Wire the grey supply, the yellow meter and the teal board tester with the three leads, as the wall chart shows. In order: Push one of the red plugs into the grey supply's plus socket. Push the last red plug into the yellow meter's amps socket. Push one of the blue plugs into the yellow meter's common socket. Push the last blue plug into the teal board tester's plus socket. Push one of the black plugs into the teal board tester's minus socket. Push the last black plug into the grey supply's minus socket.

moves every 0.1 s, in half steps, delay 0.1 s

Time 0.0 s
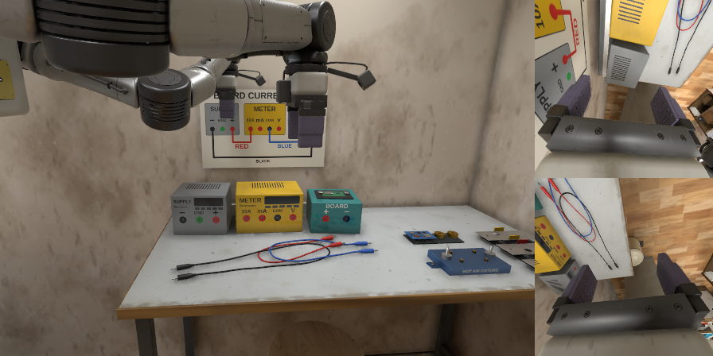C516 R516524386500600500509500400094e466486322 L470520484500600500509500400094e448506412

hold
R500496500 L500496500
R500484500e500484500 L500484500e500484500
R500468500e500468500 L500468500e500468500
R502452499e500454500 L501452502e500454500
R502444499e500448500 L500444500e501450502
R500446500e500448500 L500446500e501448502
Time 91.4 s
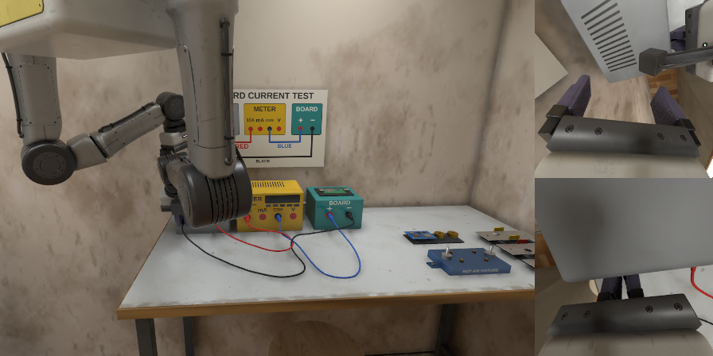C516 R440592455497594535600500509011e479541368 L435557480507598517453518414094e371541428

hold
hold
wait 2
R500494517504500499500
R501496509502500499500
R501498502500500500500
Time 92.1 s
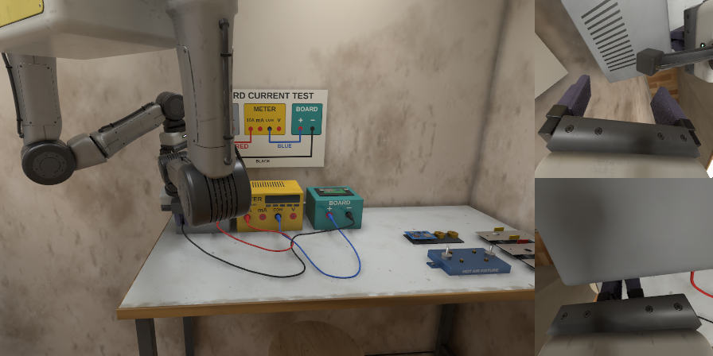C516 R440592455497595532600500509011e479541369 L435556480507598517453518414094e371541428

R500500497
R501502494500500500500
hold
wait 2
R501500494497500500510
R501500494497500500506
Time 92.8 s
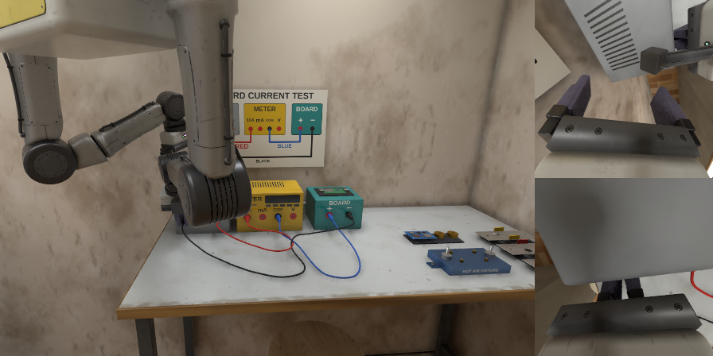C516 R440592455497595532600500509011e479541368 L435556481507598518453519414094e371541428

hold
hold
hold
hold
hold
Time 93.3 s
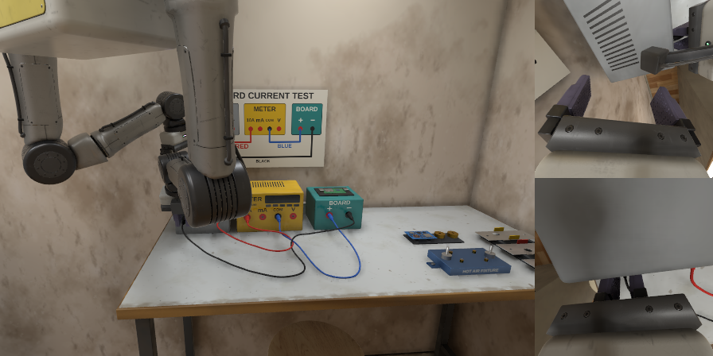C516 R441592454497595531600500509017e479541367 L435556481507598518453519414094e371541428

hold
R501482492500500500505
R502462482500502500540
R503442466504506499540e513502466
R505428455507510500540
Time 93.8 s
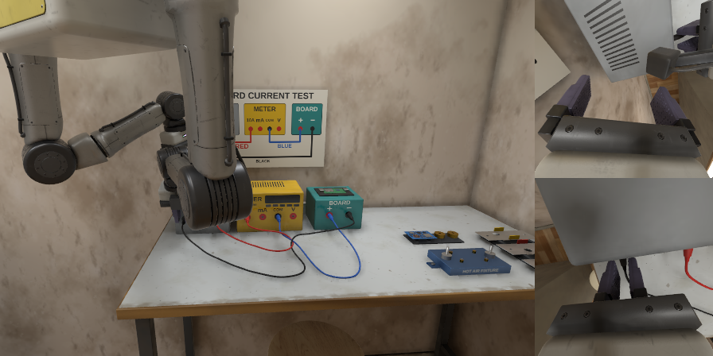C516 R441587452497595531600500508017e479541366 L435556481507598518453519414094e371541428

R507420447510512500540
R507420444510514500540
R505424445510516500540
R506430449510516500540
R505446462507512500536
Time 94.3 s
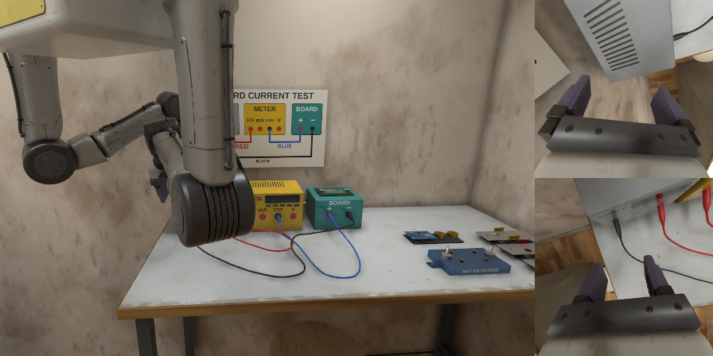C516 R442569440501592539600500498058e481541352 L435556481507598517453518414094e371541428

R503464473504508499500
R502482489
hold
hold
hold
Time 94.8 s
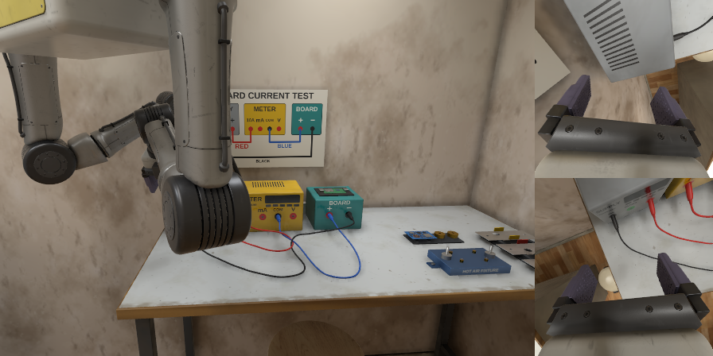C516 R443560434503591542600500491094e480541346 L435556481507598518453519414094e371541428

hold
hold
hold
hold
hold
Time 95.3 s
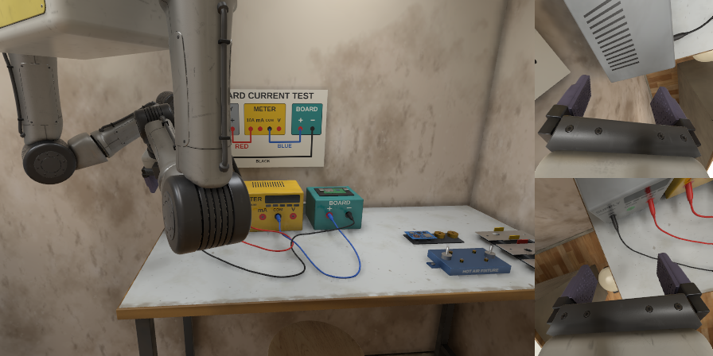C516 R443560434503591542600500491094e480541346 L435556481507598518453519414094e371541428

hold
hold
hold
hold
hold
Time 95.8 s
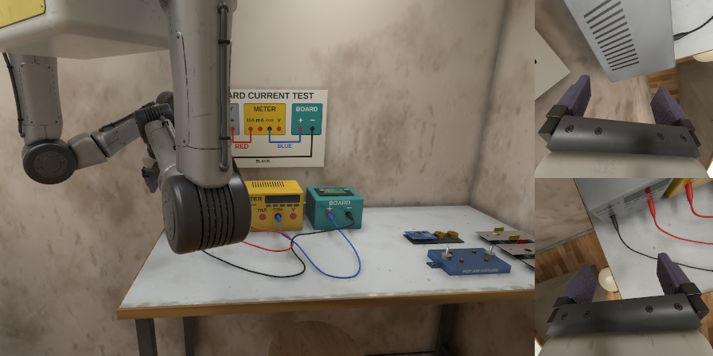C516 R443560434503591542600500491094e480541346 L435556481507598518453519414094e371541428

done
